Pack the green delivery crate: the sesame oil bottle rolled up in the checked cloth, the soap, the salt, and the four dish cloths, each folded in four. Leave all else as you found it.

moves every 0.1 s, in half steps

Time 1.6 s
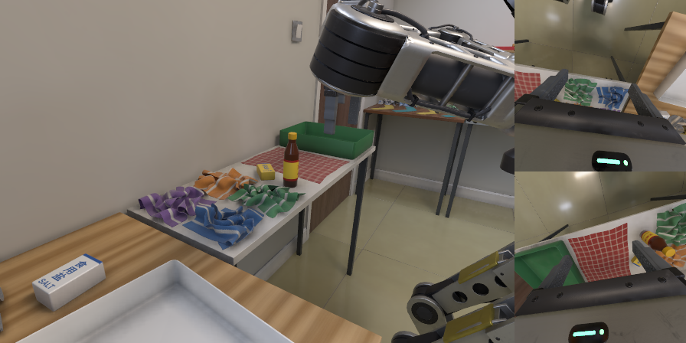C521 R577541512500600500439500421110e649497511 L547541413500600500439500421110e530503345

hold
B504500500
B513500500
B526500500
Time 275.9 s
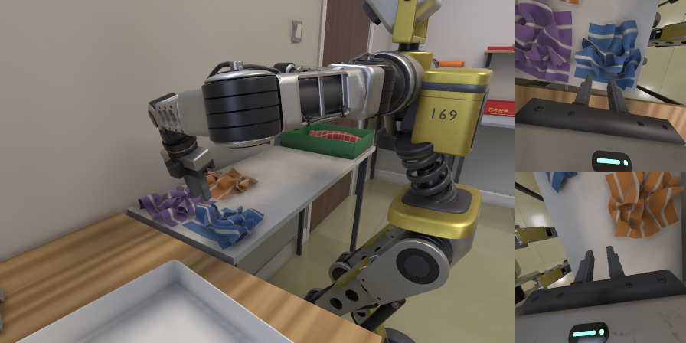C521 R512572484483596478421501561024e575525544 L470583416521594526579499439028e497519342

R447516419494500505500 L487506509
R449516425 L488506508
R453518429497500505500 L488506508
R456520435 L488508508
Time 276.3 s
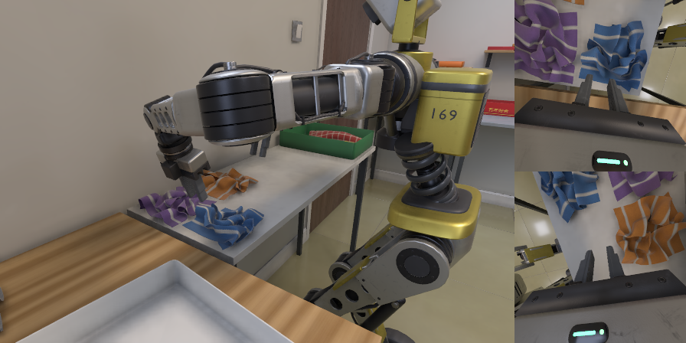C521 R501576467481595475421500561024e563528532 L467585418521594527579500439028e495520344

R457520439497500503500 L488508508
R457522442497500503500 L490508506
R459526445497500503500 L490508506
R462528448 L490510506
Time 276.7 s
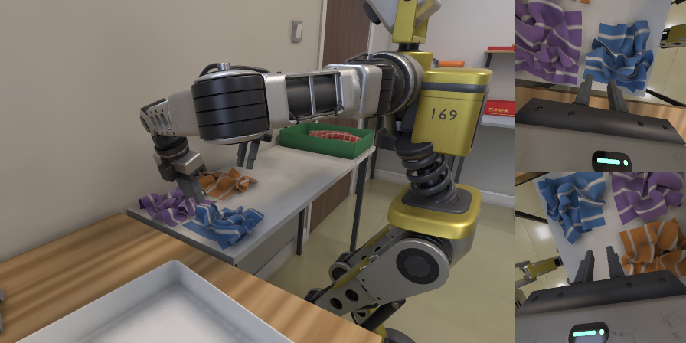C521 R492581454480594473421500561024e554531520 L465586419521594527579500439028e493520346

R463528450497500503500 L491512508
R466530453 L491512508
R469532456 L491510505
R475526466 L493508504
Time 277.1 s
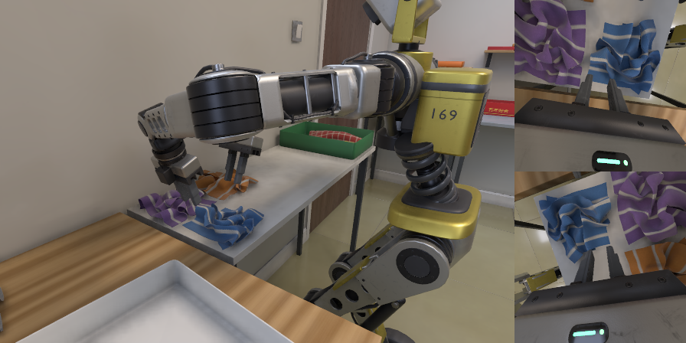C521 R485587444479594472421501561024e549534508 L463589421521594527579500439028e492520349

R482518476 L496506504
R491508490 L497504503
R497502497
L500500500
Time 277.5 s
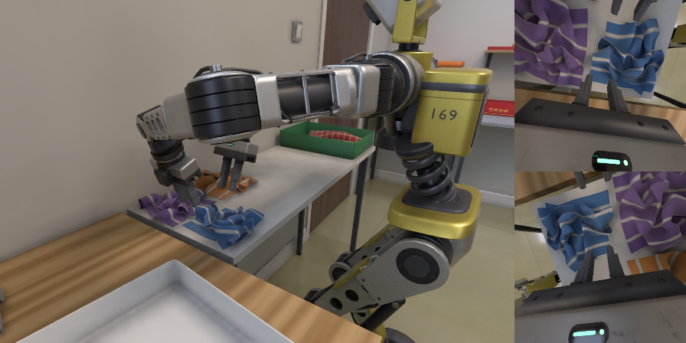C521 R482590441479593472421500561024e548535504 L462590421521594527579500439028e491520349

hold
R500502500 L500500500e501510499
R500510500 L500508500
R500520500 L501520499
R500532500 L501532501
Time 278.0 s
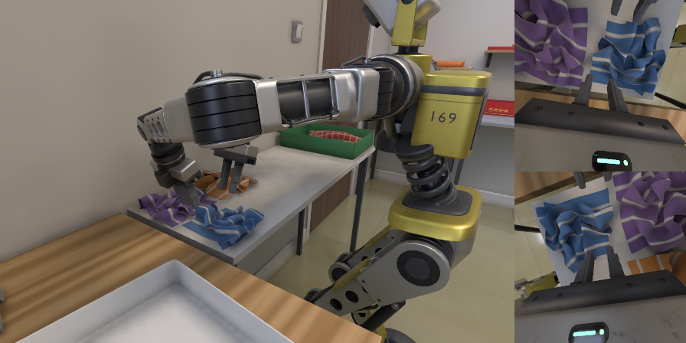C521 R482592441478593472421500561024e548537504 L462592421521594527579500439028e491522349

R501542499 L501544501
R500546497500500503500 L500548500
R500544497 L500546500
R501538499 L501536501
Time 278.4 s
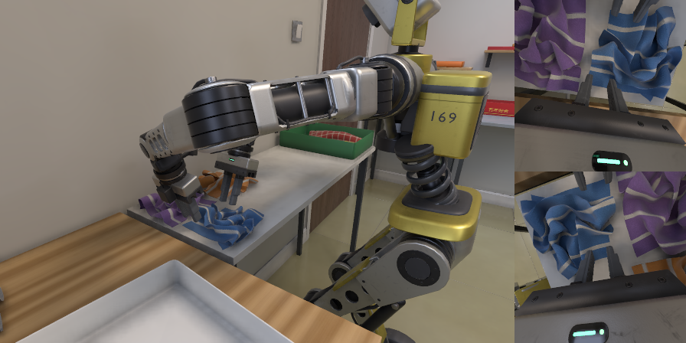C521 R482600441477593472421499561024e549541503 L462600422521594527579500439028e490524351

R501526499 L500526500
R501514499 L500514500
R500504500
hold
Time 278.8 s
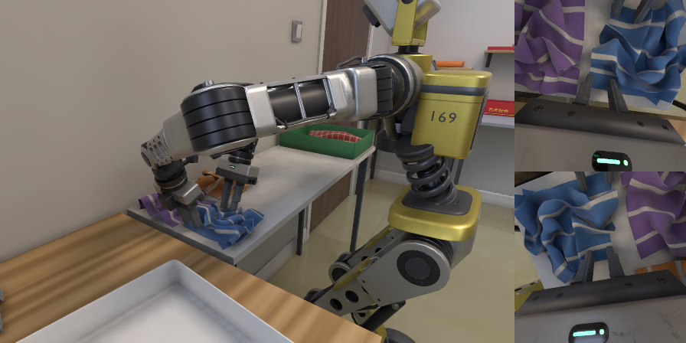C521 R482605440477593472421499561024e550543502 L462605422521594527579500439028e489525352

hold
R500500500 L500500500
R500502500 L501504501
R499504499 L501506501
L503508500
L501506501
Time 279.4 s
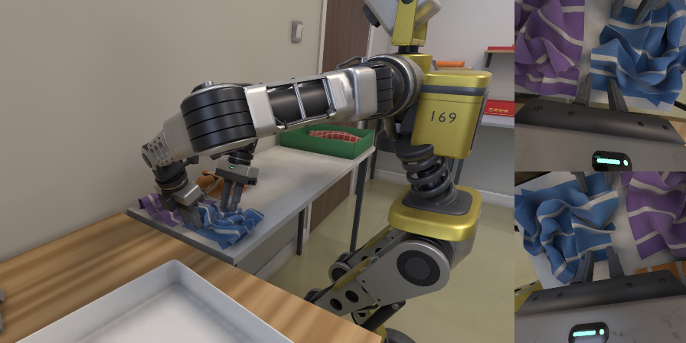C521 R482605440477593472421499561024e550543502 L463606422521594527579500439028e489525353

R500502500 L501508501
R499504499500500500496 L503510500500500500493
R499504499 L504508499
R501504499500500500495 L504508499499500499493
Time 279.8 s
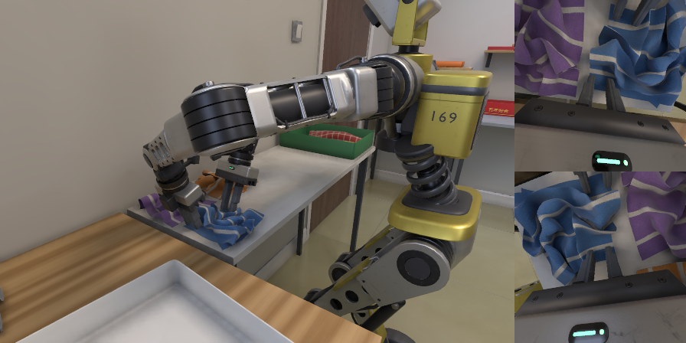C521 R482605440477593472421499561015e550543501 L463606422521594527579500439017e489525352

R501504499 L503508497
R501506499501500499495 L504508496500500500496
hold
R501506499500500500497 L504508496499500499495
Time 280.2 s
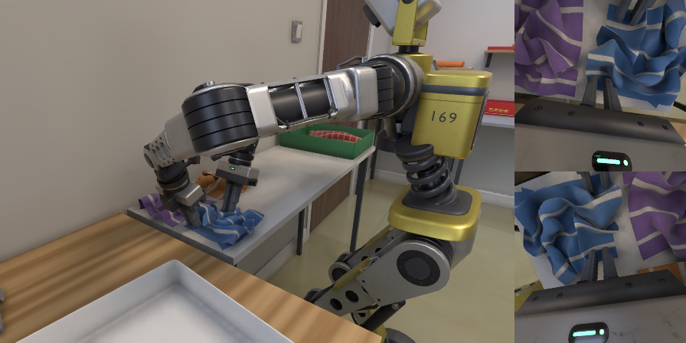C521 R483605440477593472421499561005e549543501 L463606422520594527579500439008e489525352

L504510496
R501506499500502500497 L503508497499500499497
L504508496
R501506499 L504508496
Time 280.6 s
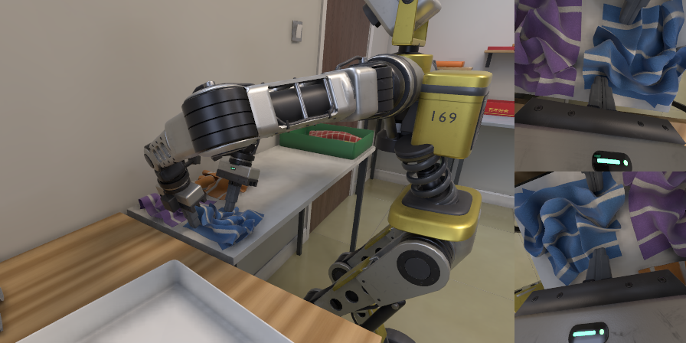C521 R483605439477593472421499562000e550544502 L464606422521594527580500439000e489525352

R503508497
L504508496
R503506497
R501506499
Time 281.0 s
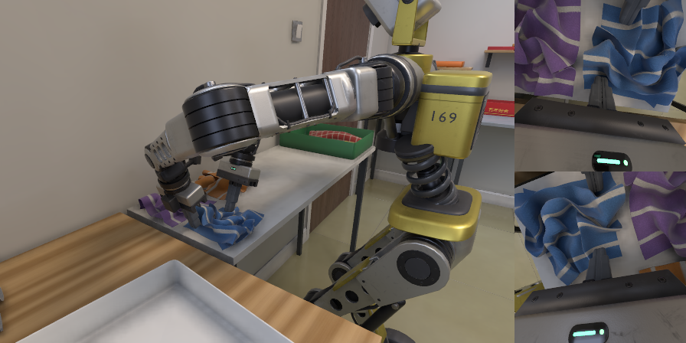C521 R483605439477593472421499562000e550544502 L464606421521594527580500439000e490525352

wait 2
R503502500500498497500 L502504496
R501496501502498496500 L502498493499502499500
R501488501 L498490491
R501480504503500497517 L495480491500502500520
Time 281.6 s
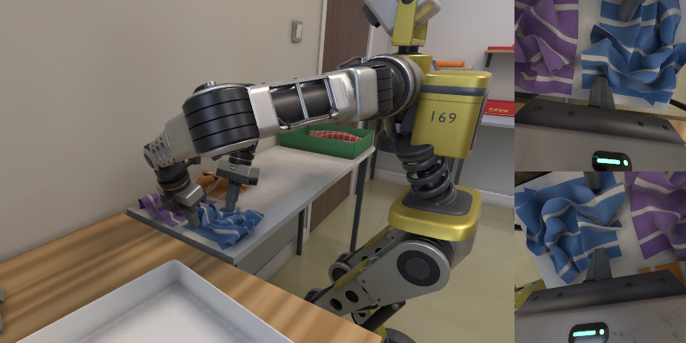C521 R483604439479594472421500561000e549543501 L464605420522594527579499439000e490525351

R500476508504500496500 L492478488
R495478510506498495520 L491480487500500500537
R494490511505498490500 L490486485
R495500510502498487504 L491490487500500500506
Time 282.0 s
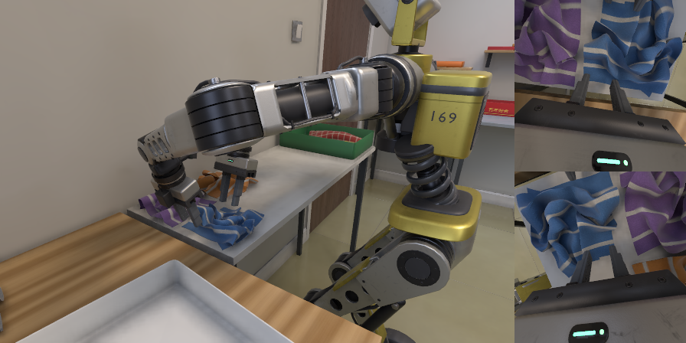C521 R483600441483595475420501560032e548540500 L462601418521594527579500438038e491524349

R497510505499498490500 L495496491
R499518501500498494500 L497498497
R500520500 L499500499
R500516500501500499500
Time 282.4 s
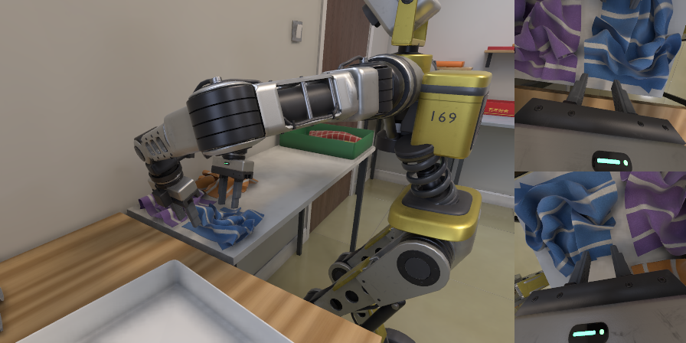C521 R482603442488596475420506559036e547541497 L461600416521594527579500438044e492524348

R499510501
R500504500
hold
hold
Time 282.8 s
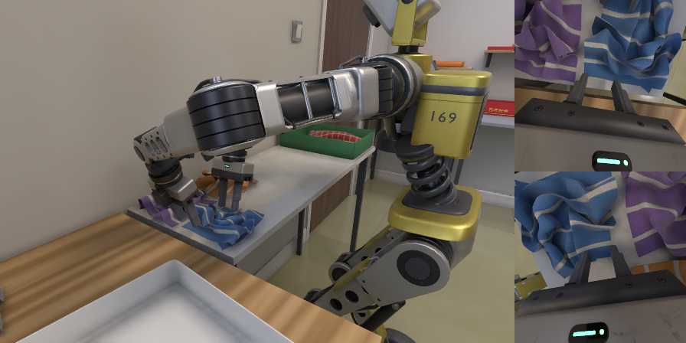C521 R482605442489596476420506560036e547541496 L461600416521594527579500438044e492524348

R503500500
R504502499
R506502500
R506502500
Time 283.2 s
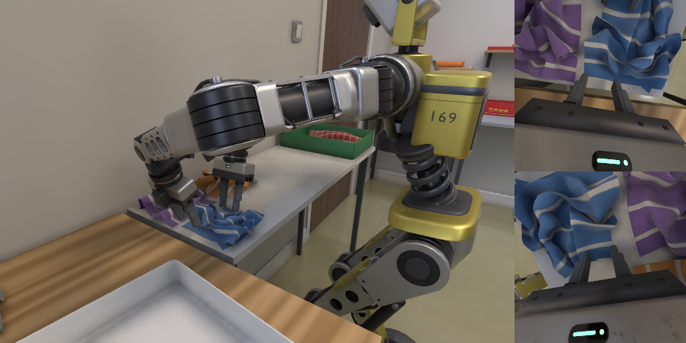C521 R483605442489596476420506560036e548541497 L461600416521594527579500438044e492524348

R503502500
hold
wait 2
R500502500
R500504500
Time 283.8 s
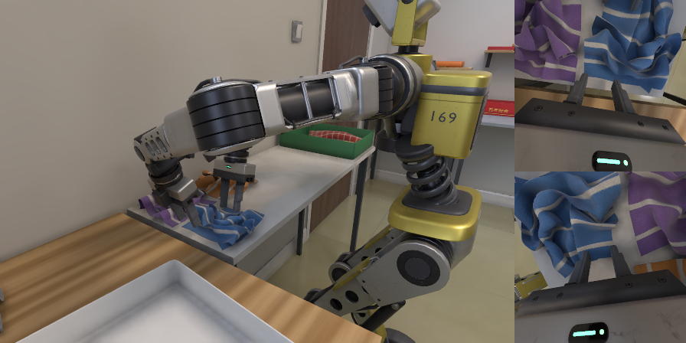C521 R484605442489596476420506560036e548541497 L461600416521594527579500438044e492524348

R499506499
R500506497
hold
R500506500
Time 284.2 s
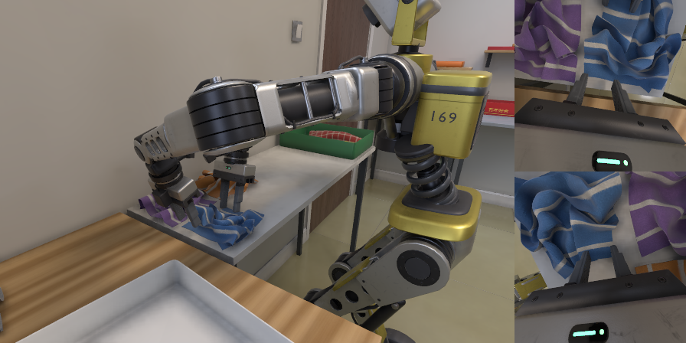C521 R483606442488596476420505560036e548542497 L461600416521594527579500438044e492524348

R500506500500502500493
R501506499
R501508499500500500500
hold
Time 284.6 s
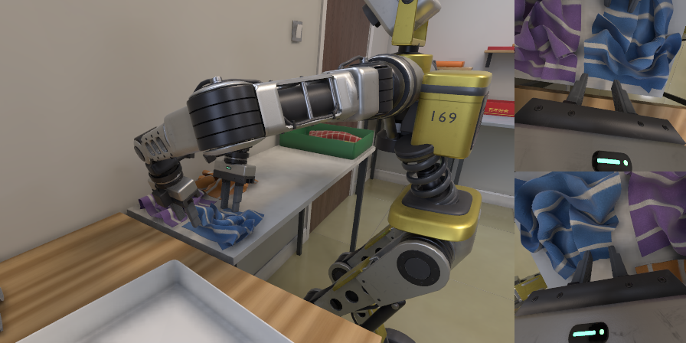C521 R483606442488596476420505560030e548542497 L461600416521594527579500438044e492524348

R501506499500500500497
R501508499
hold
hold
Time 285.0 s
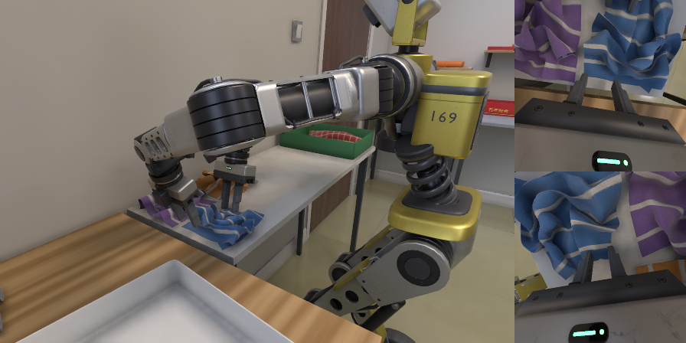C521 R483606441487596476420505560027e548542497 L462600416521594527579500438044e492524348

R503508500499500499494
hold
R503508500
hold
R503508500501500499496
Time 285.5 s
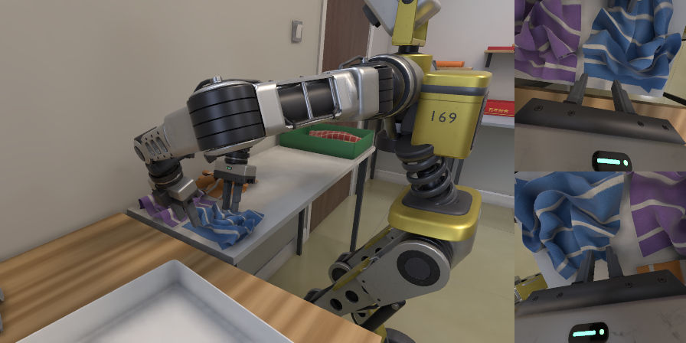C521 R484606441488596475420505560021e548542497 L461600416521594527579500438044e492524348

hold
hold
hold
R501508501500500500494
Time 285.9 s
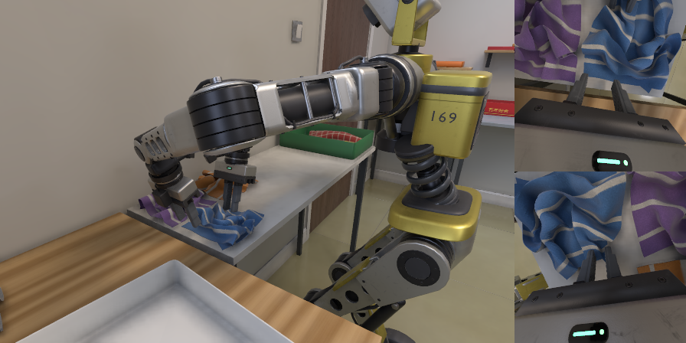C521 R484606441488596475420506560012e548542497 L462600416521594527579500438044e492524348

R503508500
hold
hold
R501508501501500499497
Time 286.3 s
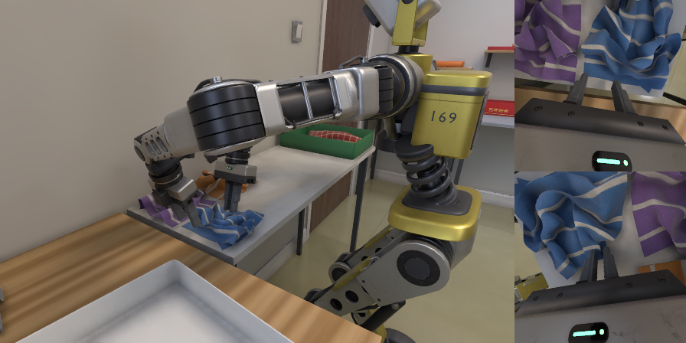C521 R484606441488596475420506560009e548542497 L462600416521594527579500438044e492524348

hold
R501508501
hold
R501508501500500500497
R503508500500500500504
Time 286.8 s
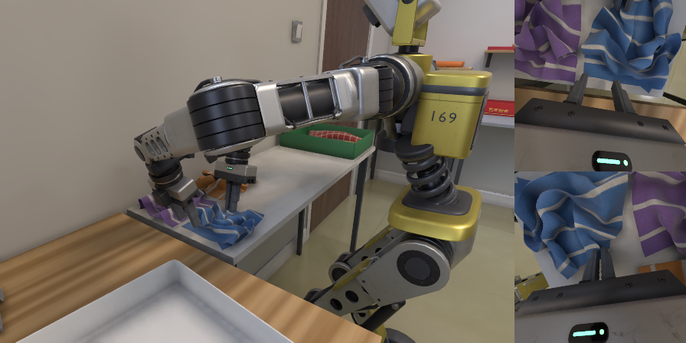C521 R484606441488596475420506560005e548542497 L462600416521594527579500438044e492524348

R503506500500500500508
hold
R501508501501500499490
R503508500
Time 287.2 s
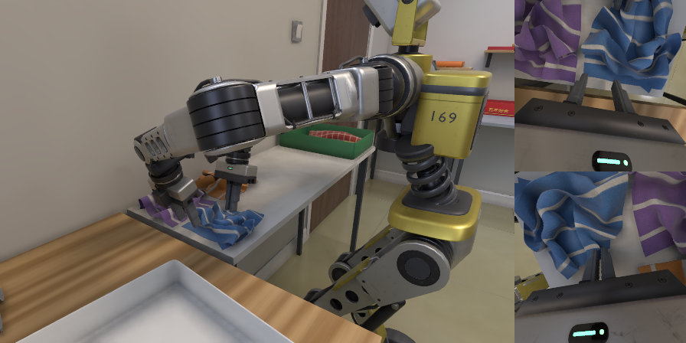C521 R484606441488596475420506560004e548542497 L461600416521594527579500438044e492524348

hold
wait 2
R500508503
hold
hold
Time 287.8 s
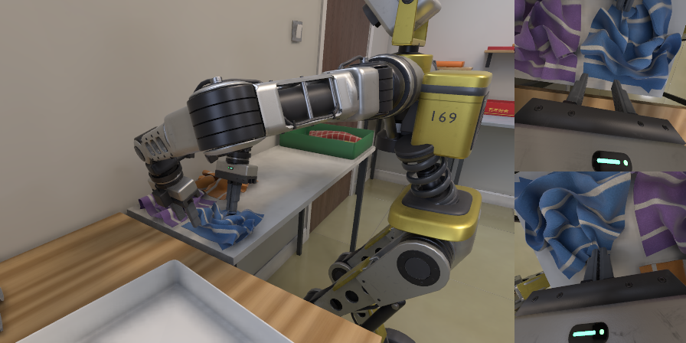C521 R485605441488596475420506560002e548542498 L462600416521594527579500438044e492524348

R501504504501500501500 L500502503497500503500
R501498507503500503500 L498502504494500505496
R502490511501502504500 L497504508491498508500
R505482514501502504500 L498508510488498511500
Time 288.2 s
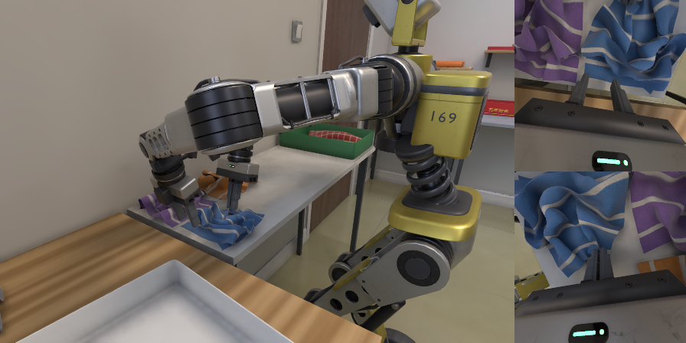C521 R485604442485596476420503560002e548541500 L461601418517596522579500439040e491524349

R506480516501502504500 L500510508487500509500
R508480515501500504500 L500510506487500509500
R509482519 L500514503490500509500
R510484520501500501500 L500514503491500508500
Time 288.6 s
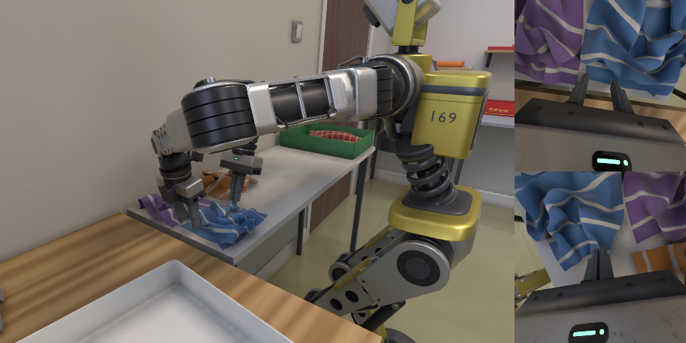C521 R487600446483596477421501561002e550539506 L461603419510599514579500439040e489524352

R509488516 L500514503493500507500
R506492513501500501500 L501512501494500505500
R504496507
L500502500
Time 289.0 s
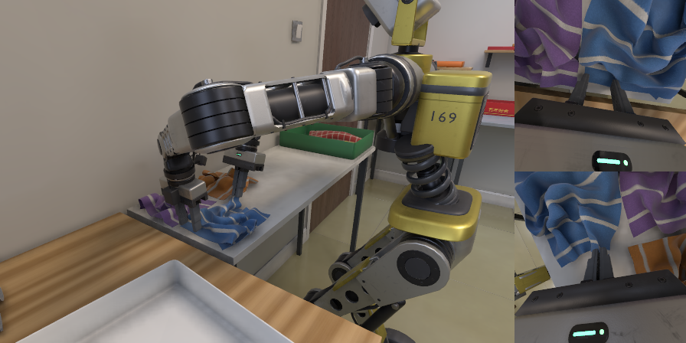C521 R488598448482596477421499561002e551538510 L461605419507599510579500439040e488525353

hold
hold
L500502500
L500504500
L501508501
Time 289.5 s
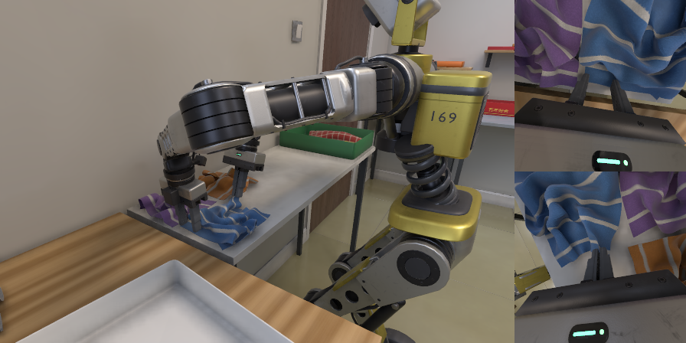C521 R488598448482596477421500561002e551538510 L461605419507599510579500439040e488525354

L501510501
L500510500
L500510500500500500497
L501510501500500500490
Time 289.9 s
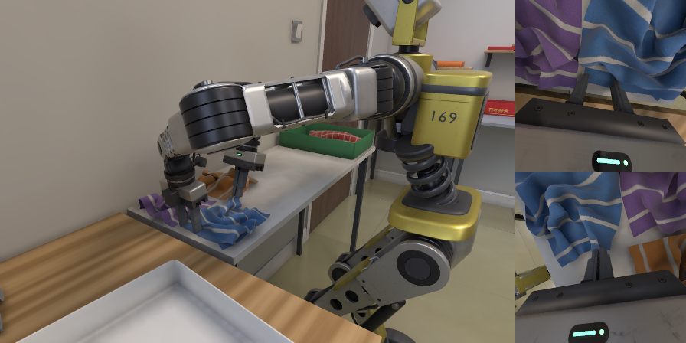C521 R488598448482596477421499561002e551538510 L461606419507599510579500439040e488525354

L500510500500500500495
L500510500500500500497
hold
L501508499
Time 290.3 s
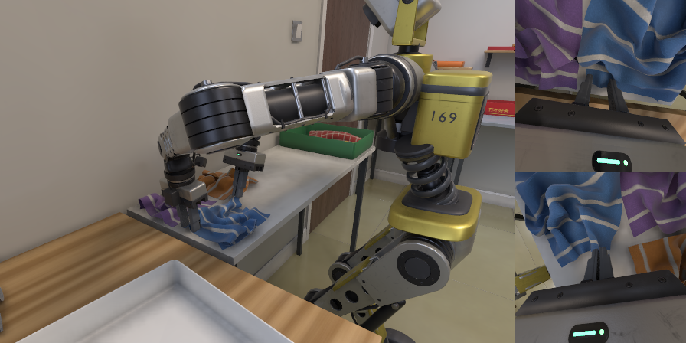C521 R488598448482596477421500561002e551538510 L461606419507599509579500439028e488525354

hold
L501508499501500499495
hold
L500510500500500500495
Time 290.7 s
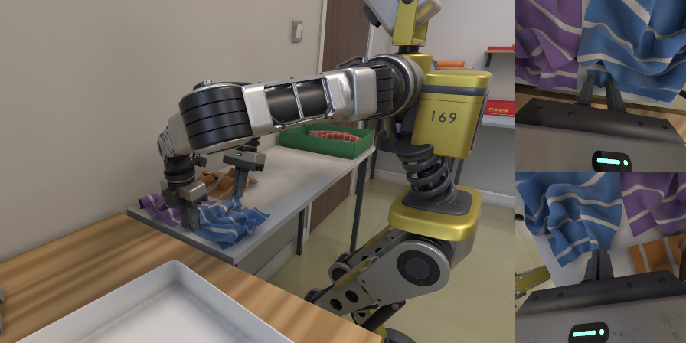C521 R488598448482596477421500561002e551538510 L461606419508599510579500439018e488525354

hold
L500510497500500500495
hold
L500508497500500500496
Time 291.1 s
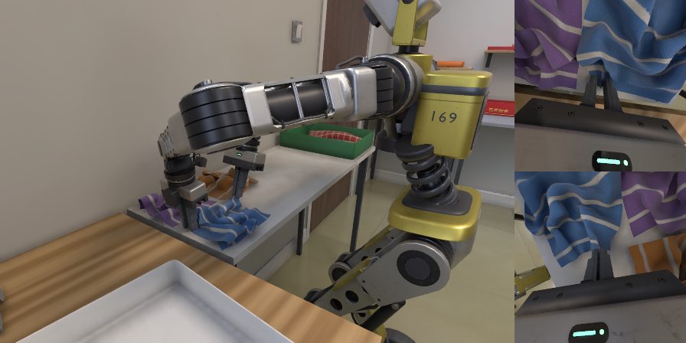C521 R488598448482596477421499561002e551538510 L461606419507599510580500439010e488525354

hold
L499510499500500500497
hold
L499510499501500499495
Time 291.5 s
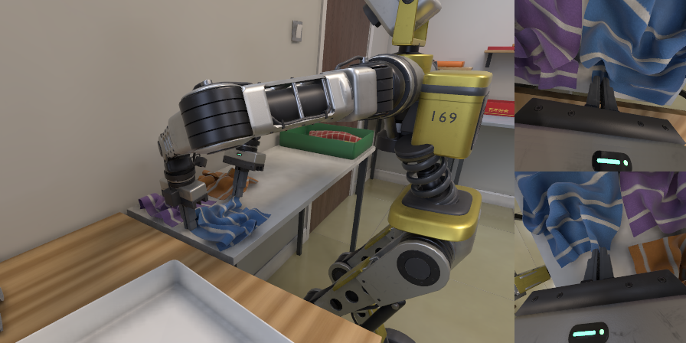C521 R488598448482596477421499561002e551538510 L461606419507599510580500439004e488525354

hold
L500510497500500500500
hold
hold
hold
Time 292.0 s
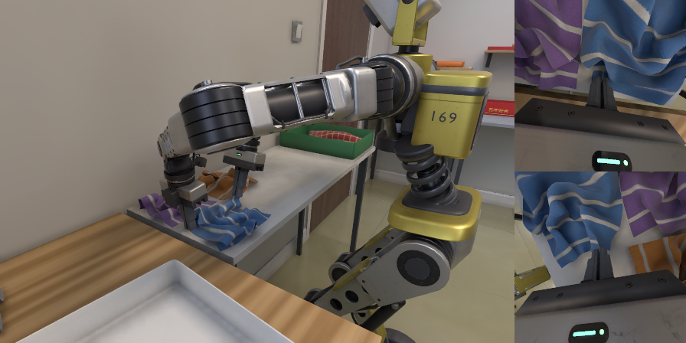C521 R488598448482596477421499561002e551538510 L461606419507599510579500439002e488525354

R499496501501500499500 L500500497
R501492504 L501490499
R504484507501500499500 L504474499501502499500
R506476513503502497500 L506460498
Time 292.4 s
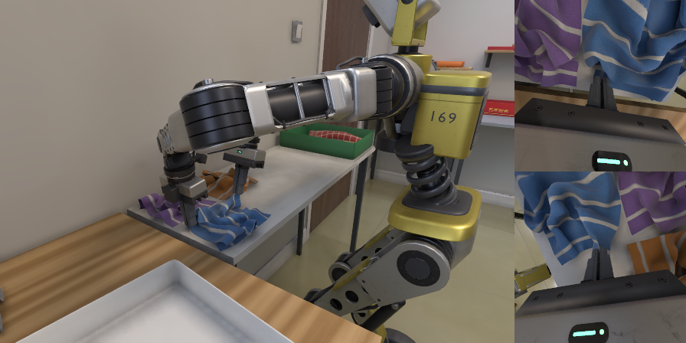C521 R489596449483596478421500561002e551537510 L462603419508599510579500439002e489525353

R508470515504500496500 L506452498501500499500
R512468516504498496500 L509448498
R516462521506498495500 L514442501503498497500
R518454524507496493500 L518436502503496497500
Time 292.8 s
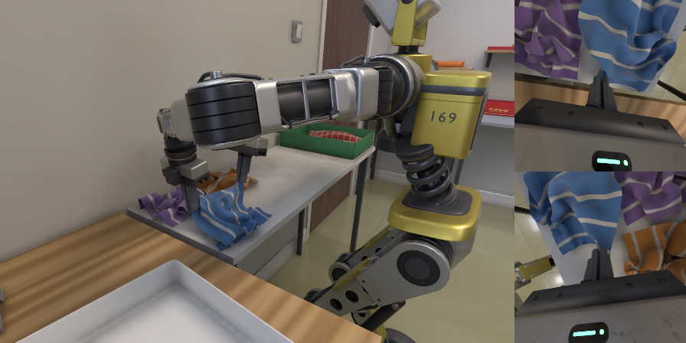C521 R491589453486597482421500561002e551532513 L464592419509599512579500439002e491522349

R523446525507494493500 L522434504503496497500
R522444528506496495500 L525434507503496497500
R525444531504498496500 L526434511
R527442530503498497500 L525436516500498497500
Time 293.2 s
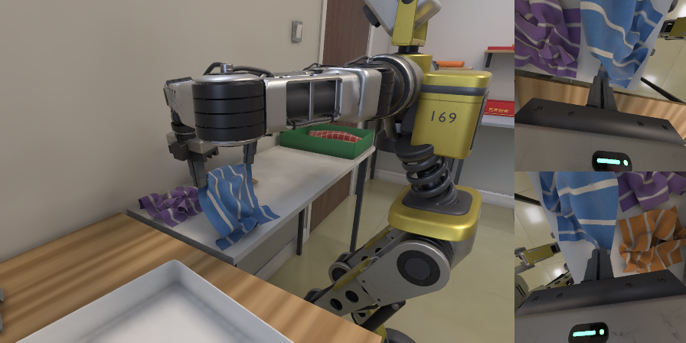C521 R497576460490598486419500558002e552525518 L469576420510599514581500441002e493520347

R531440532 L526436520
R533438535 L530436524
R539438538 L532436530
R540438539 L535440533
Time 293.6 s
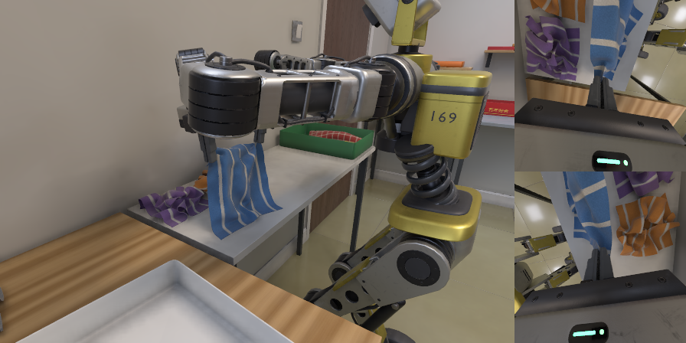C521 R504562467490598486419500558002e557519526 L476563426510598514581500442002e491518349

R540444542 L535446536
R541448543 L536450540e480478531
R540456548 L536456546e478474538
R539460553 L535460549
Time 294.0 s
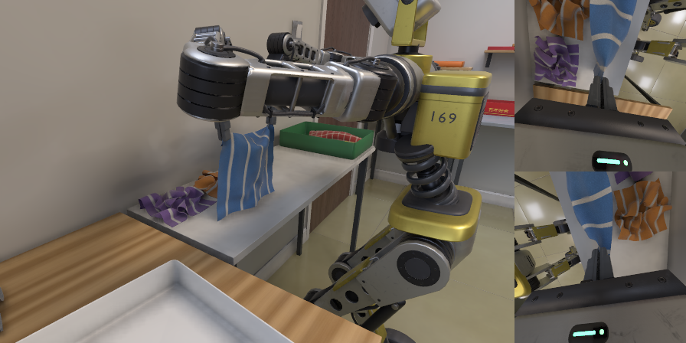C521 R513552477490598486419500558002e565514535 L484552435510599514581500442002e487514356

R541462558 L537462553
R542462559 L541462558
R545468562 L545468562
R544472565 L544472565
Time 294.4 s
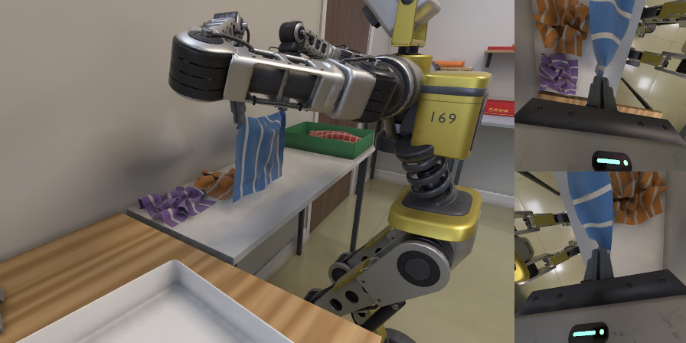C521 R522544490490598486419500558002e576511544 L493545447510599513581499442002e482509368

R543478566 L542478565
R542484565 L542484565
R540492566 L539492567e490476567
R537498569 L536496570
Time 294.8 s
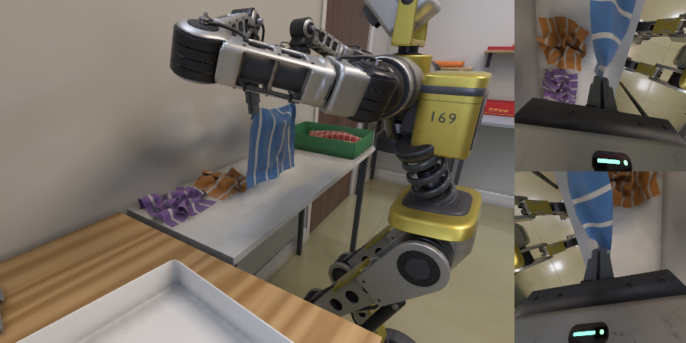C521 R531541504490599486419500558002e589512551 L501542462511599514581499442002e478504384

R532500576 L532500576
R528502582 L528502580
R523500586 L522500585
R518500586 L516500585
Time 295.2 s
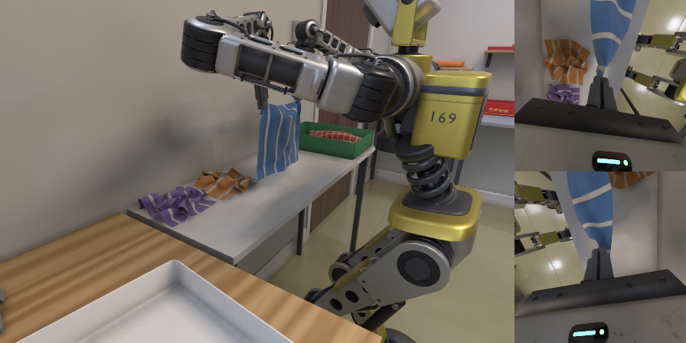C521 R536541519490598486419500558002e602514556 L506542477511599513581499442002e479501402

R512500583 L510500580
R504500577 L504500574
R498500566 L498500566
R492502558 L492502558
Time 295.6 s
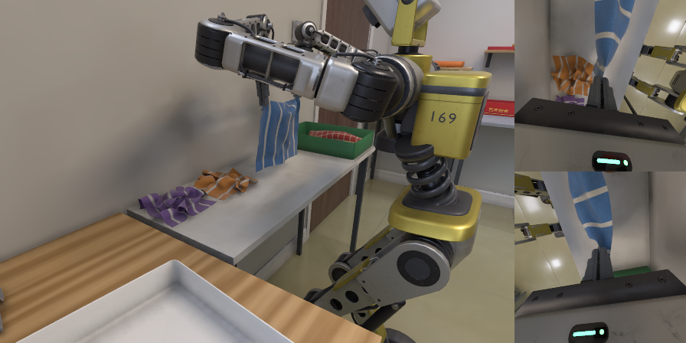C521 R537541537490598486419500558002e608516557 L507542494511599513581499442002e482500417

R486506553 L486506553
R481508551 L481508551
R477510553 L477510553
R476512551 L474512552501500501500
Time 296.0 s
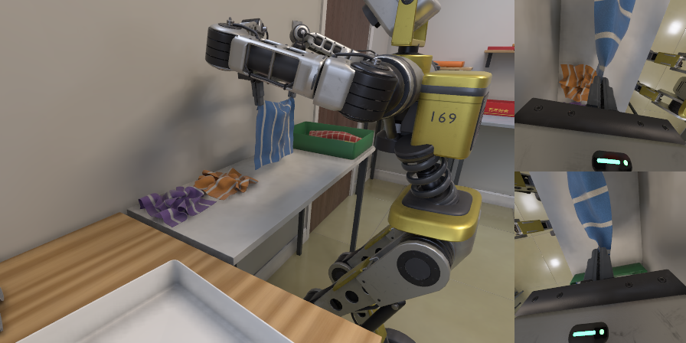C521 R533543549490599486419501558002e606516556 L503544506511599513581499442002e486501427

R470514548 L470514548
R466514543 L468514545
R470512535 L470512535
R476510524 L476510524
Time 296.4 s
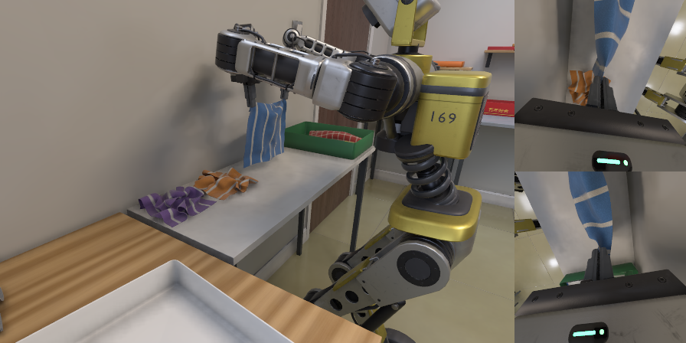C521 R527546557491599486419501558002e600516555 L497546514511598514581499442002e490504435

R487506512 L485504510
hold
hold
L501500499
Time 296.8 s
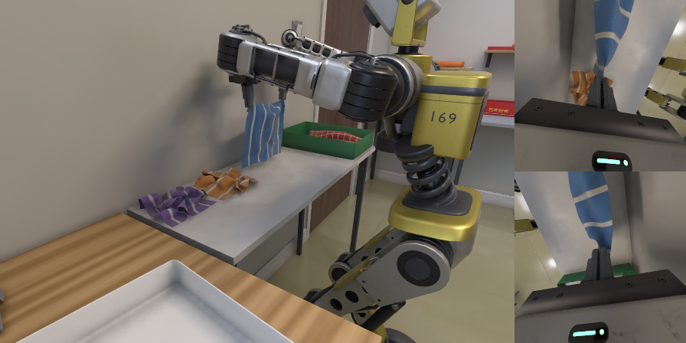C521 R526546558490599486419500558002e599516555 L496547515510598514581500442002e491504436

hold
hold
hold
hold
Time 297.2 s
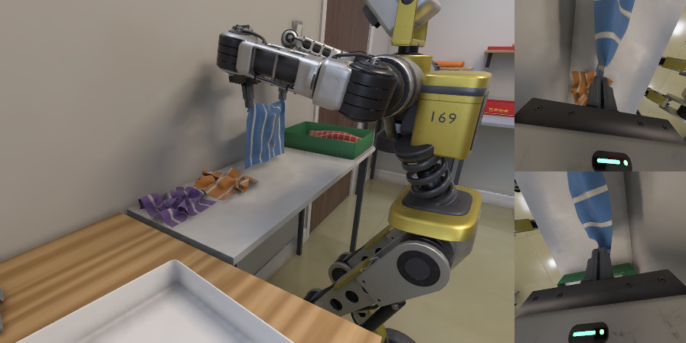C521 R526546558490599486419500558002e599516555 L496547515510598514581500442002e490504436

hold
hold
hold
hold
